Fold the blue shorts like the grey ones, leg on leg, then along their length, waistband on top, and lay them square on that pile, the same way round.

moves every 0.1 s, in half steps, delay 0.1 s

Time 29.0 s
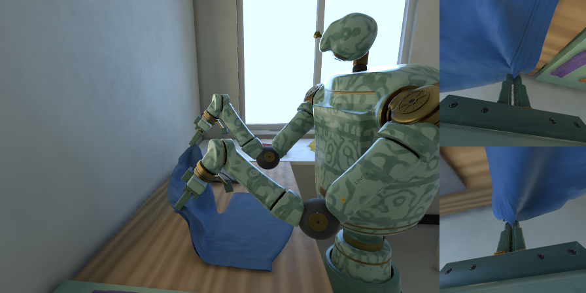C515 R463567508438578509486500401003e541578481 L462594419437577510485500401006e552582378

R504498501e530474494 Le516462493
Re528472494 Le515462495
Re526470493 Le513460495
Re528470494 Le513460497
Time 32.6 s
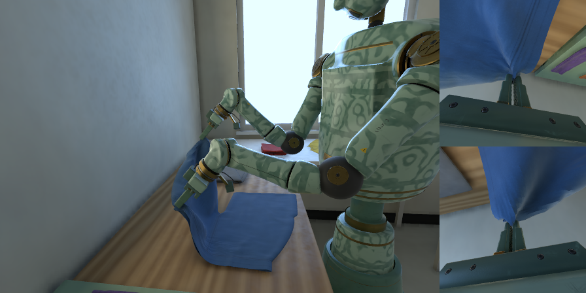C515 R474561507434574509485499401003e566565486 L463592419434574510485500401006e560556375

B476506500
B461509500
B450511500
R508494500 B445513500
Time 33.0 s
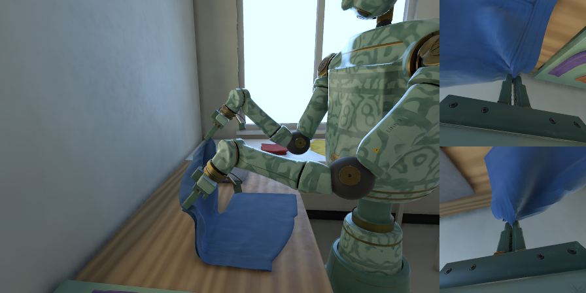C515 R486561505434574509485500401003e581565483 L474592417434575510485500401006e575556373

B445513500
B450511501
B459509501
B470507500
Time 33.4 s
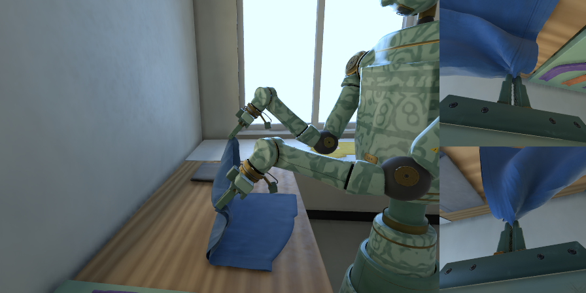C515 R509560501433574509485499401003e603565480 L498592414434574510485500401006e597556370

B486503500
hold
hold
hold
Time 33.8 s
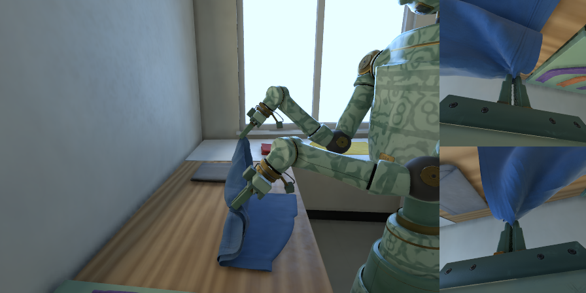C515 R515560500433574509486499401003e607565479 L504591413434574510485500401006e601556369

L504496499
hold
hold
hold
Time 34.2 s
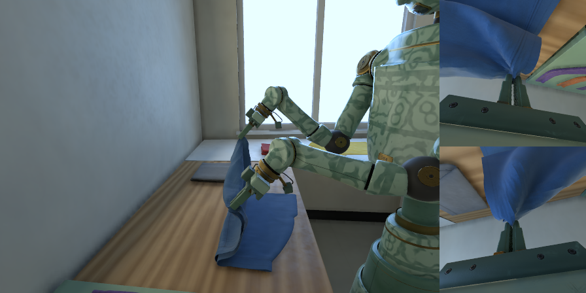C515 R515560500434574509486499401003e606565480 L503592413434574510485500401006e601556369

hold
hold
hold
hold
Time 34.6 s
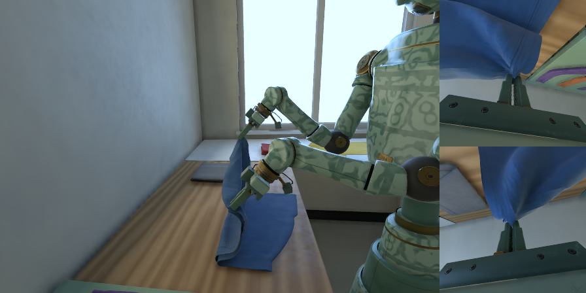C515 R515561500434574509486499401003e606565480 L503592413434574510485500401006e601556369

hold
hold
hold
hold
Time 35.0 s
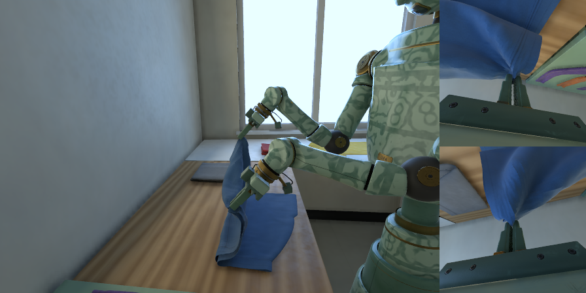C515 R515561500434574509486499401003e606565480 L503592413434574510485500401006e601556369

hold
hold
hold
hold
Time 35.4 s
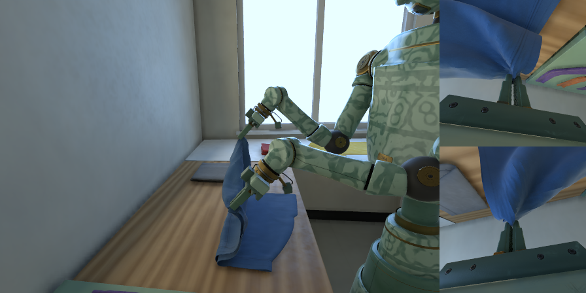C515 R515561500434574509486499401003e606565480 L503592413434574510485500401006e601556369

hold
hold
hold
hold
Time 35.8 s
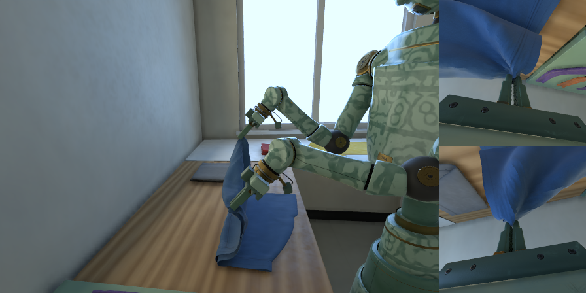C515 R515561500434574509486499401003e606565480 L503592413434574510485500401006e601556369

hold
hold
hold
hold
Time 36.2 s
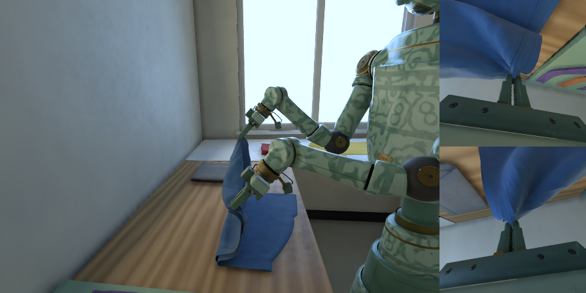C515 R515561500434574509486499401003e606565480 L503592413434574510485500401006e601556369

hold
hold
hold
R502498502 L502498502 B500501500
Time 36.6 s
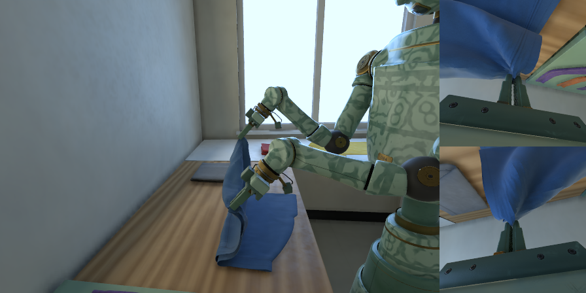C515 R515561500434574509486499401003e606565480 L503592413434574510485500401006e601556369

R503498507 L503498507 B501503500
R503498513 L503500513 B502506500
R503500517 L503500517 B502508500
R504500521 L504500521 B502511500
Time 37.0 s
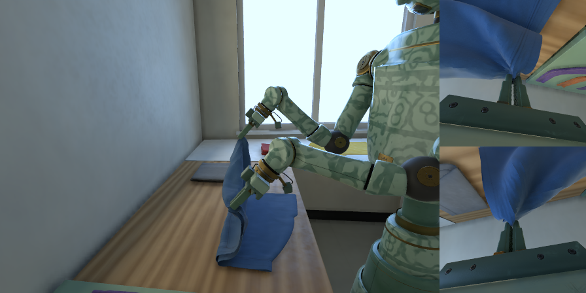C515 R515561501434574509486499401003e606565479 L503592413434574510485500401006e601556369

R507498526 L505498526 B503513500
R507496526 L507498526 B503514500
R504498528 L504498528 B503514500
R506498532 L506500530 B504514499
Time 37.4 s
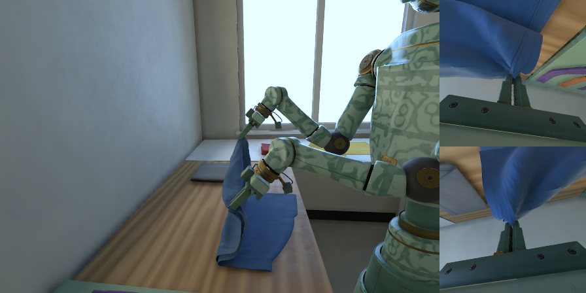C515 R515561500434574509486499401003e605566476 L503592413434574510485500401006e599556367

R506498530e499504522 L506498530 B504514499
R504500528e501504523 L505500526 B503513500
R506500522 L503498523 B503511500
R505498517 L504498519 B502509500
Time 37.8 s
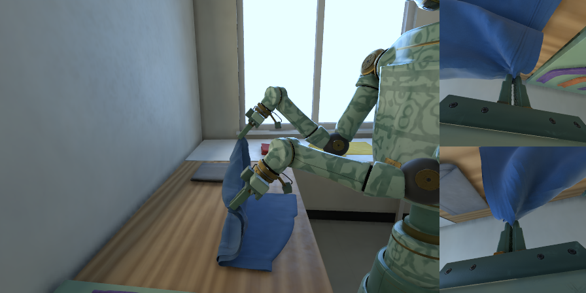C515 R514561501434574509485499401003e604566475 L503592413434574510485500401006e598556366

R503498515 L503498515 B502507500
R502498511 L502498509 B501505500
hold
L502500500
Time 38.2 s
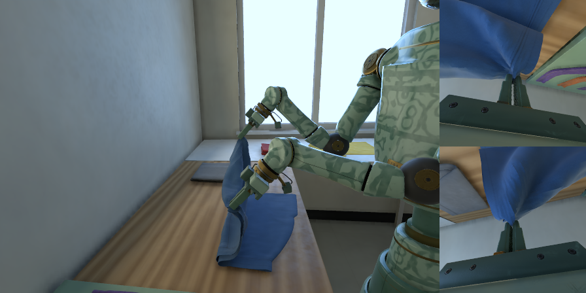C515 R514561501434574509485499401003e603566473 L503592413434574510485500401006e597556365

hold
hold
hold
hold
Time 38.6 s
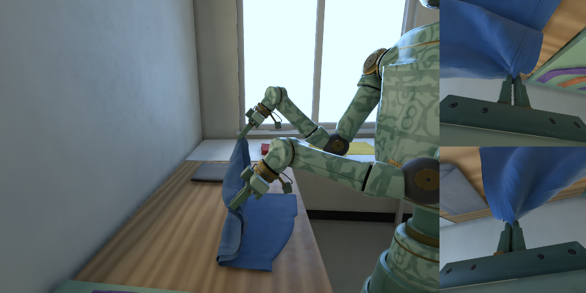C515 R514561501434574509485499401003e603566473 L503592413434574510485500401006e598556365

hold
hold
R508502500509496508500 L502500498501500513500
R515506499515492517500 L504502499503500525500
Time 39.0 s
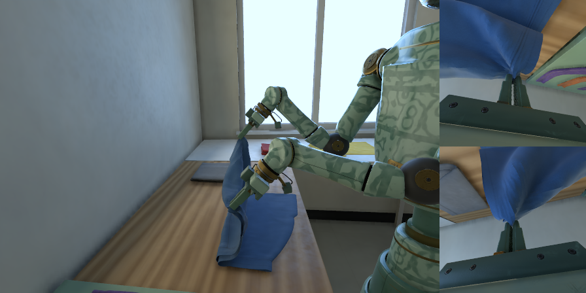C515 R514561501434574509485499401003e603566473 L503592413434574510485500401006e598556365

R521508496518492522500 L508502500504500529500
R521506498518492522500 L509502498506500530500
R518506500518492520500e564524497 L506502499506500530500
R518506500520492521500e570524519 L506502499504500531500
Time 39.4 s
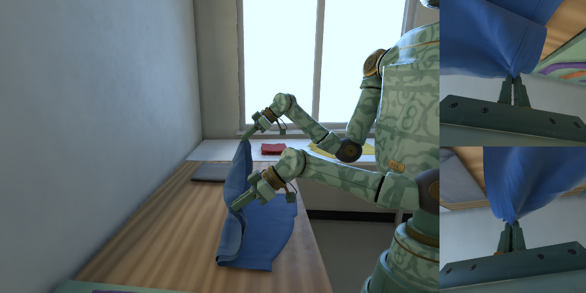C515 R518562500423563513491509401003e613571468 L504593413421560512485500401006e603561360

R519506498520490523500e574522526 L508502502504500531500
R519506496518490522500e572518526 L508502500504500531500
R517506497518490520500e569514523 L507502497504500529500
R516506499518492520500e572510556 L505502497504500529500
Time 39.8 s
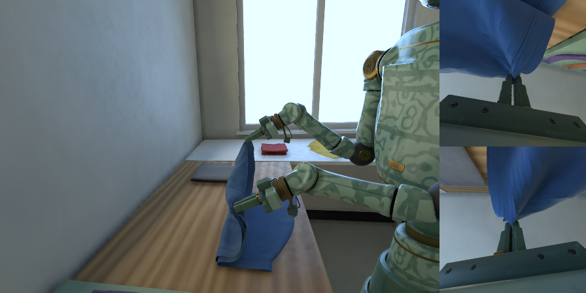C515 R522564500414548516495522403003e628575472 L506593413410541513485500401006e610565358

R516506499518492522500e580502605 L507502497506500532500
R521508496518490522500e575496600 L508504500504500529500
R526516495517490518500e565494549 L510506500503500525500
R530522494517494514500 L513512497501500523500
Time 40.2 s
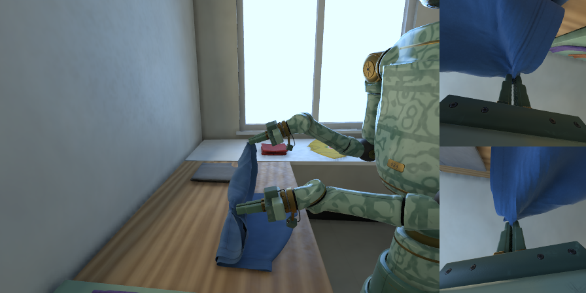C515 R525566499407533516496534406003e644576488 L507594413403520514485500401006e615568360

R532524494520496512500 L513514497502500521500
R532524494520496512500 L515512497504500519500
R531526496518496512500 L515512499504500519500
R531526496518498512500 L515514499504500519500
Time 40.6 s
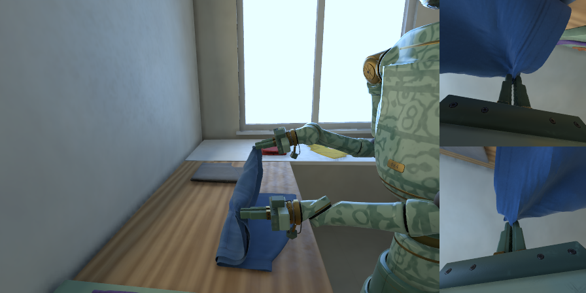C515 R533572498403520515496548412003e659574486 L510598412401503514486500401006e615568361

R531524496518498510500 L513514499502500519500
R529522496518498510500 L515512499503502517500
R519514498511498506500 L510506500502502511500
R508506500
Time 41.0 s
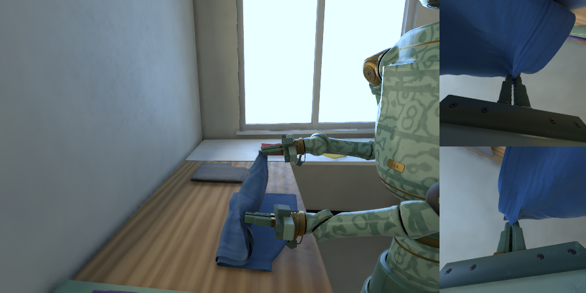C515 R538577497402512515494557418003e665573483 L513601412401491515485499401006e614567364

hold
hold
hold
hold
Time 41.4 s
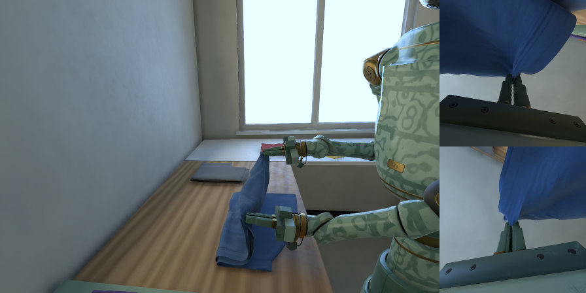C515 R539578497402511515494558419003e666573482 L513601412402490515485500401006e613567365

R500498500
hold
hold
hold
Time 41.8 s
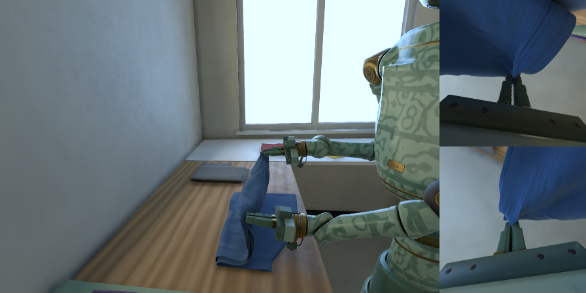C515 R539578497402511515494558419003e666573482 L513601412402490515485500401006e613567365

hold
L498500500
hold
L500498500
hold
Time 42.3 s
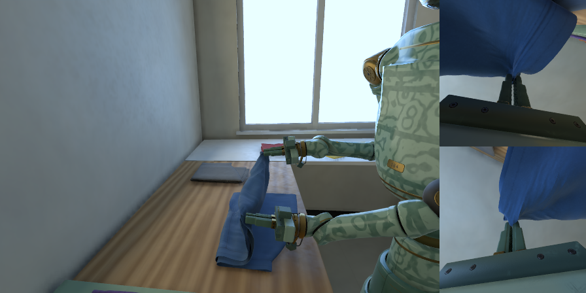C515 R539578497402511515494558419003e666573482 L513601412402490515485499401006e613567365

hold
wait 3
R483484503497500495500 L488490499500498490500
R464468505492502490500 L477480501499498477500e515508485
R456462505488502487500 L473474502496500471500
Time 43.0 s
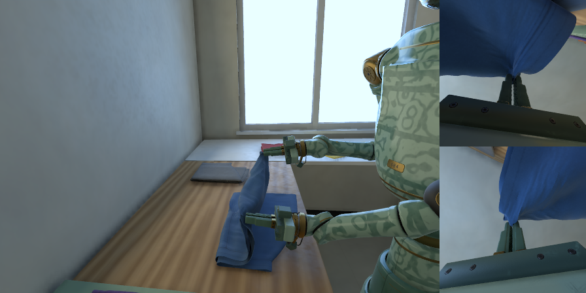C515 R538576497402512515495558419003e665573484 L512601412401492515485500401006e613567364

R456462505488502487500 L473474502496500472500
R458462505490502488500 L473474502496500472500
R458462507490502488500 L475474503496500472500
R458464507488502487500 L474472505496500472500
